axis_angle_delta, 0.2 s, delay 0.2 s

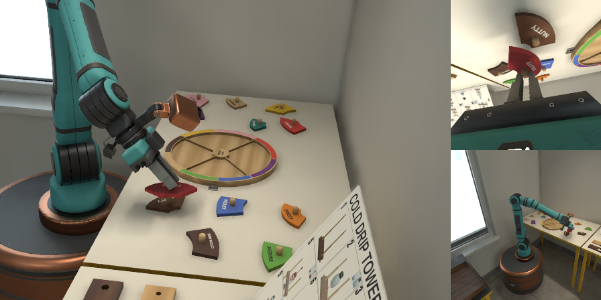R 578 -250 89, 62 21 -75, -33 95 0, 13. Base. Camera 1132 -1115 687, -39 80 -45, 88 46 6

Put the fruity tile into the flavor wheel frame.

position: 0.0 6.9 0.1; rotation: -0.01 -0.02 -1.00 20.7; gripper: 0.0
base: 0.0 0.0 0.0
